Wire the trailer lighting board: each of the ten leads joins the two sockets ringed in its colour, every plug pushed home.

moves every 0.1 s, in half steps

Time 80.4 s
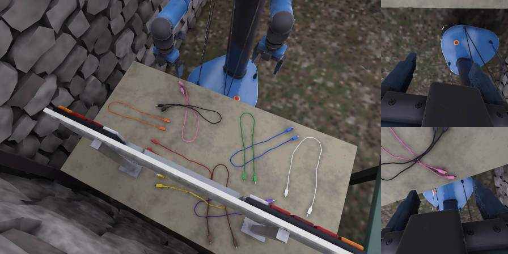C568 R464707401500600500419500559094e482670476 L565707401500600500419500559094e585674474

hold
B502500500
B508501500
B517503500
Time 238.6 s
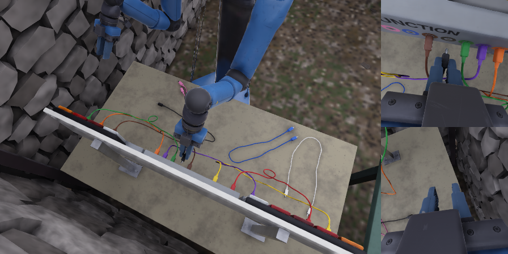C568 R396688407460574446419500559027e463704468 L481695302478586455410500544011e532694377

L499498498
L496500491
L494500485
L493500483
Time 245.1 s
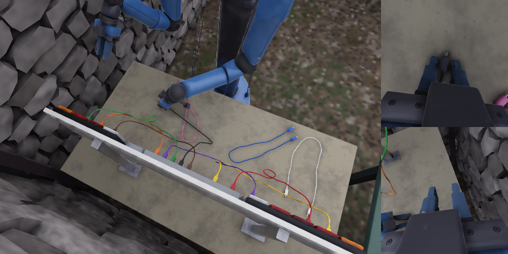C568 R396688407460574446419500559027e463704468 L446758387457587525551500586026e545703404

hold
hold
hold
hold
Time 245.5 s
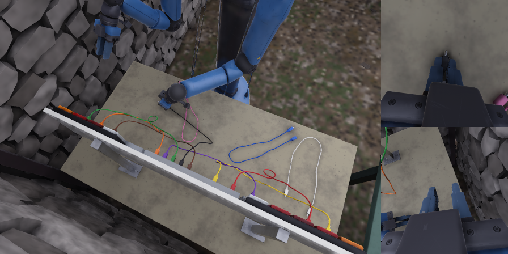C568 R396688407460574446419500559027e463704468 L447758387457587525550500586011e545703404

L510488490500496500500
L523472477501492502500
L539452458501484502500
L556436441501476502500
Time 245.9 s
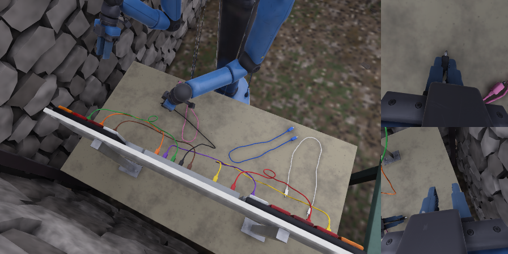C568 R396688407460574446419500559027e463704468 L453750380453586521542500591011e549704405

L566428431502472503500
L571430428502470503500
L575436425500470503500
L578442423500470503500
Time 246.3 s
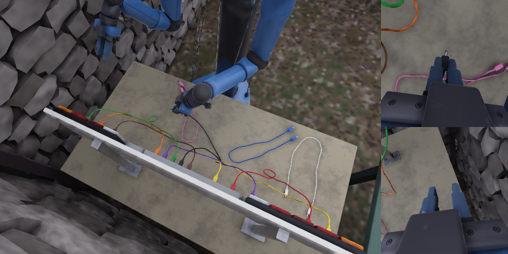C568 R396688407460574446419500559027e463704468 L469735364447584511521501598011e557704409

L580446419500470503500
L582448418498468501500
L584450419497468502500
L584454419497468502500
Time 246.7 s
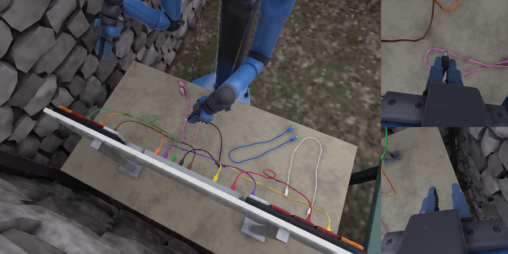C568 R396688407460574446419500559027e463704468 L487724347444583497498502600011e559704412

L584454419497466502500
L587454419497466502500
L589456418497468502500
L589456415495468503500
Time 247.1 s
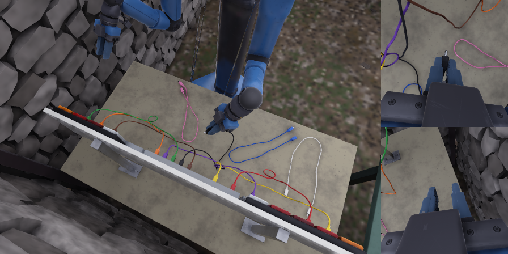C568 R396688407460574446419500559027e463704468 L506714329445581482474504596011e558704409

L589458415495466503500
L589458415495466503500
L589460415495468503500
L589462415497468502500
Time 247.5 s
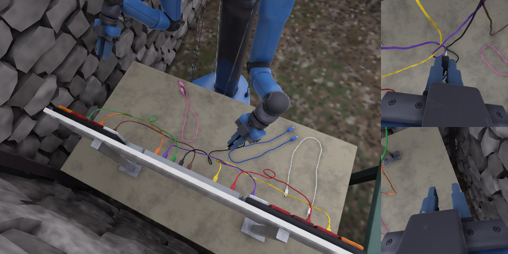C568 R396688407460574446419500559027e463704468 L526705311448579466451505587011e557704399

L589464411497466502500
L589468408495466503500
L588472406496468505500
L585474406496468505500
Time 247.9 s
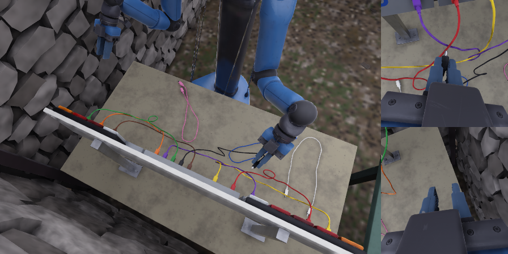C568 R396688407460574446419500559027e463704468 L545699291456576453431505572011e561701385

L583478402496466505500
L581482399497466507500
L572486398496466508500
L562492400497468507500
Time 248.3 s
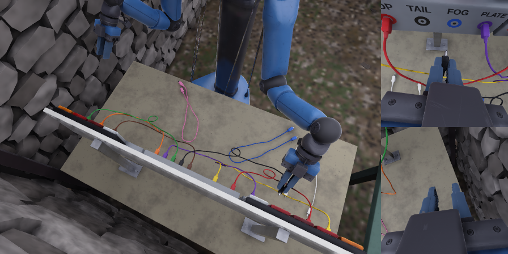C568 R396688407460574446419500559027e463704468 L561695270465573442415502553011e566696372

L538498422499476506500
L516502447498484504500
L503502473
L500498493498496501500
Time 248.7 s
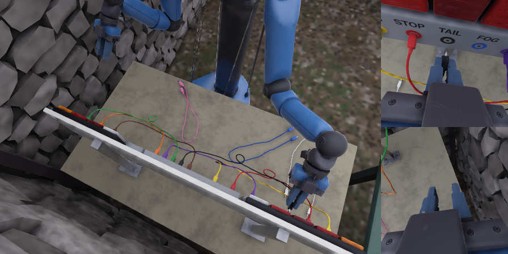C568 R396688407460574446419500559027e463704468 L565696260469572438410500544011e568692365

hold
hold
hold
hold
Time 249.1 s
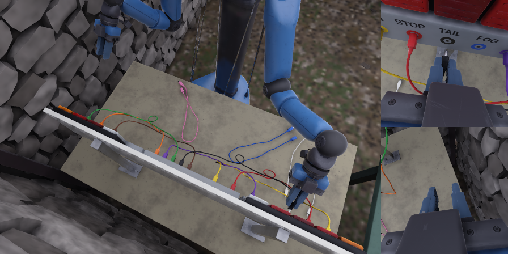C568 R396688407460574446419500559027e463704468 L565696260469572437410500544011e568692365

L500500500511500495500
L500498500521500488500
L500496500525500487500
L500496500524500488500
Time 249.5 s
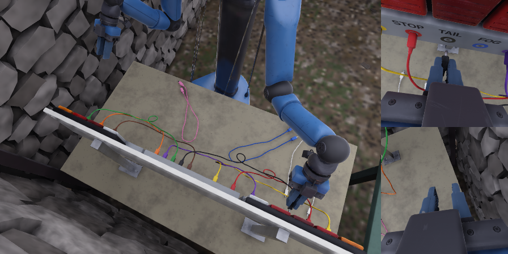C568 R396688407460574446419500559027e463704468 L565695260475582449410500544011e568688359

L497496492514500492500
L494498485
L491500484
L492500486
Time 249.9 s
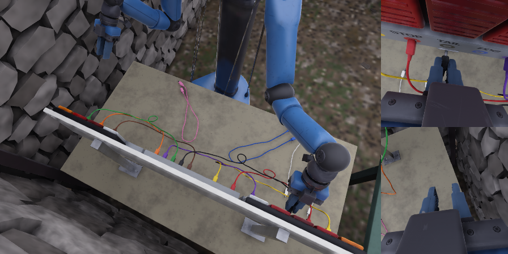C568 R396688407460574446419500559027e463704468 L564695257477585452410500544011e567685354

L494500487
L494498487
L494500487498500501500
L494500485
